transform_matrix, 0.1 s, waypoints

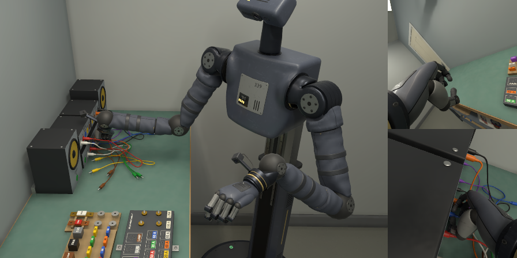R 412 -654 20, 32 -20 -93, -69 -72 -8, 5, tips 14 33 105, 18 59 107, 6 45 63, -10 43 56, -22 42 51. L 528 259 263, 57 0 -82, -82 0 -57, 9, tips 18 -30 106, 18 -65 108, 7 -43 74, -10 -40 66, -21 -39 59. Base. Camera 1036 759 929, -57 -66 -48, -76 64 2
right matrix: 0.651 -0.690 0.316 0.412 -0.667 -0.719 -0.195 -0.654 0.362 -0.084 -0.929 0.020; gripper: 0.005; thumb: 0.014 0.033 0.105; index: 0.018 0.059 0.107; middle: 0.006 0.045 0.063; ring: -0.010 0.043 0.056; little: -0.022 0.042 0.051
left matrix: 0.001 -0.818 0.575 0.528 -1.000 -0.001 -0.001 0.259 0.001 -0.575 -0.818 0.263; gripper: 0.009; thumb: 0.018 -0.030 0.106; index: 0.018 -0.065 0.108; middle: 0.007 -0.043 0.074; ring: -0.010 -0.040 0.066; little: -0.021 -0.039 0.059
base: 0.000 0.000 0.000

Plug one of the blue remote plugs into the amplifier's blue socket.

right matrix: 0.654 -0.684 0.323 0.386 -0.662 -0.724 -0.194 -0.637 0.367 -0.087 -0.926 0.045; gripper: 0.010; thumb: 0.016 0.030 0.105; index: 0.017 0.065 0.108; middle: 0.006 0.044 0.070; ring: -0.010 0.043 0.060; little: -0.021 0.040 0.056
left matrix: 0.011 -0.822 0.570 0.528 -1.000 -0.011 0.004 0.259 0.003 -0.570 -0.822 0.264; thumb: 0.017 -0.029 0.106; index: 0.017 -0.064 0.107; middle: 0.006 -0.044 0.073
